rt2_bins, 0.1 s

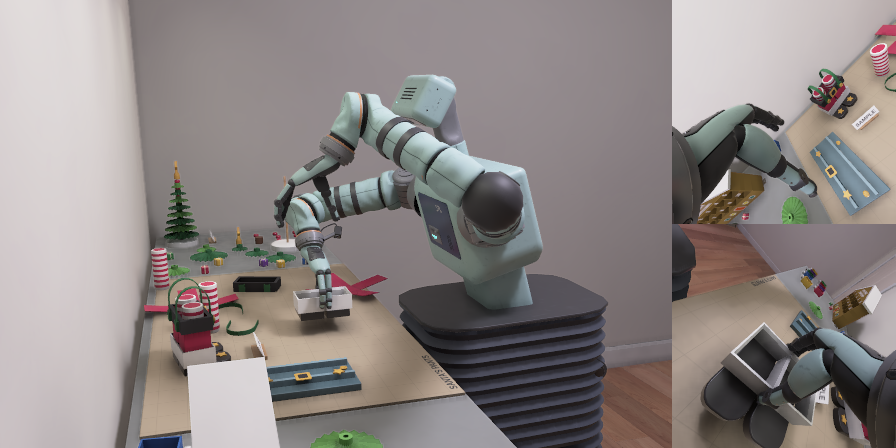R 421 31 79, -1 0 -100, -1 100 0, 60, tips 13 4 105, 18 78 107, 3 74 106. L 489 275 309, 0 0 -100, -100 0 0, 81, tips 13 10 103, 18 -89 104, 3 -90 105. Base. Camera 696 1439 539, -21 -96 -20, -97 22 -3

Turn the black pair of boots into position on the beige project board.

0 129 128 127 128 128 112 114 128 128 128 128 128 128 128 128 128 128 128 128 128 128 128 0 128 128 128 128 128 128 128 128 128 128 128 128
